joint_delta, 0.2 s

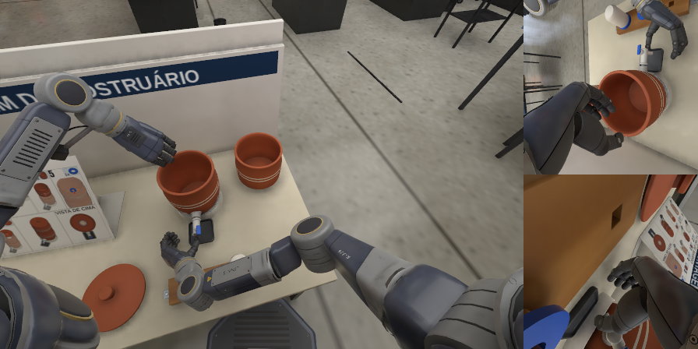R joints -33 41 -92 58 -23 -56 15, 352 248 34, 90 -4 -44, -8 96 -25, 61, tips 15 8 124, 21 84 125, 3 84 126, -13 85 122, -27 87 109. L joints 63 71 -69 90 89 -91 -104, 499 292 282, 50 11 -86, 40 85 35, 36, tips 15 -21 124, 21 -72 125, 4 -72 125, -13 -73 122, -27 -75 109. Torso joints 625. Base. Head 0 54. Camera 106 2 737, 58 0 -81, 0 -100 0

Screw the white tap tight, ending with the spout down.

R469515522488520498489499t500501500i500500500r500500500l500499500 L500500500500500500500501t500500500i500500500r500501500l500500500 B500500500
